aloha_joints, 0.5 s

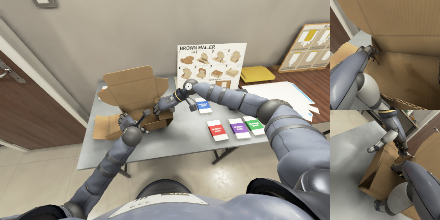R joints 60 34 -79 85 106 -53 -63, 497 -41 57, -1 15 -99, -12 98 15, 47, tips 16 15 124, 20 79 124, 4 76 124, -12 80 122, -28 90 108. L joints 4 15 -39 119 -25 -87 91, 471 104 41, 34 -27 -90, -70 -71 -5, 96, tips 15 36 106, 20 -130 106, 4 -129 109, -12 -131 104, -31 -125 83. Torso joints 726. Base. Head -6 54. Camera 122 -9 628, 59 -6 -81, -11 -99 0
[0.077, 0.254, -0.676, 2.070, -0.429, -1.514, 1.594, 1.00, 0.015, 0.036, 0.106, 0.020, -0.130, 0.106, 0.004, -0.129, 0.109, -0.012, -0.131, 0.104, -0.031, -0.125, 0.083, 1.047, 0.599, -1.383, 1.492, 1.843, -0.929, -1.094, 0.49, 0.016, 0.015, 0.124, 0.020, 0.079, 0.124, 0.004, 0.076, 0.124, -0.012, 0.080, 0.122, -0.028, 0.090, 0.108, 0.726, 0.000, 0.000, 0.000, -0.106, 0.941]

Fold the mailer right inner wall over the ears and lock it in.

[0.073, 0.256, -0.678, 2.074, -0.431, -1.506, 1.599, 1.00, 0.015, 0.036, 0.106, 0.006, -0.136, 0.099, 0.023, -0.115, 0.113, -0.013, -0.131, 0.104, -0.030, -0.125, 0.083, 1.130, 0.560, -1.480, 1.501, 1.744, -0.947, -0.951, 0.37, 0.015, 0.029, 0.124, 0.021, 0.067, 0.124, 0.004, 0.077, 0.124, -0.012, 0.080, 0.122, -0.027, 0.082, 0.110, 0.726, 0.000, 0.000, 0.001, -0.103, 0.940]
